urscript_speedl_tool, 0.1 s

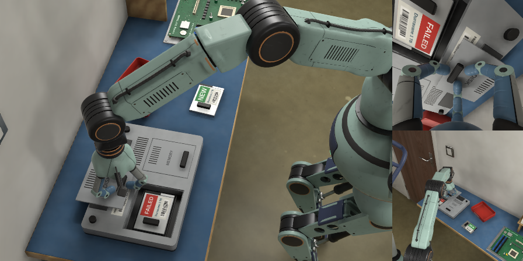R -178 1016 609, 1 100 0, -98 0 21, 30, tips 0 -24 133, 20 11 132, -20 11 132. Base. Camera 1052, 0 80 60, 100 0 0

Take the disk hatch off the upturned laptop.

speedl(in_tool([0.008, -0.008, -0.088, 0.00, 0.00, -0.09]), a=5)
rq_move(193)
set_thumb([0.000, -0.010, 0.002])
set_index([0.015, 0.009, 0.002])
set_middle([-0.009, 0.004, 0.002])
set_base([0.000, 0.000, 0.00])
